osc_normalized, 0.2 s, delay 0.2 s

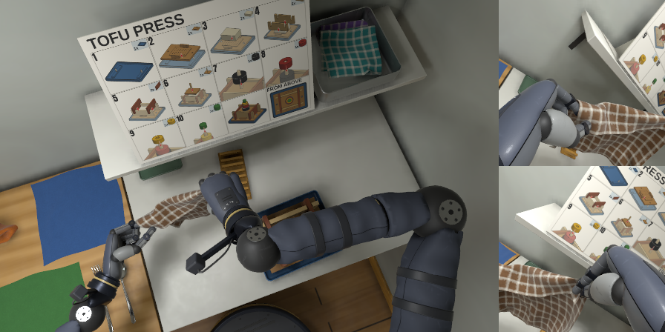R 544 -73 395, 27 13 -95, 96 4 28, 0, tips 5 46 124, 18 42 123, 6 47 62, -10 43 56, -22 42 51. L 552 83 278, 13 -99 -9, -98 -14 15, 0, tips 16 -42 122, 17 -54 123, 7 -45 63, -10 -43 56, -22 -42 51. Base. Camera 350 -78 1180, 27 -12 -96, -38 -92 1

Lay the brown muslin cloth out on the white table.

[0.008, -0.026, -0.087, 0.023, 0.021, 0.015, 1.00, 0.000, 0.000, 0.000, 0.000, 0.000, 0.000, 0.000, 0.000, 0.000, 0.000, 0.000, 0.000, 0.000, 0.000, 0.000, 0.006, 0.033, 0.018, 0.153, -0.020, -0.033, 1.00, 0.000, 0.000, 0.000, 0.000, 0.000, 0.000, 0.000, 0.000, 0.000, 0.000, 0.000, 0.000, 0.000, 0.000, 0.000, 0.000, 0.000, 0.000]
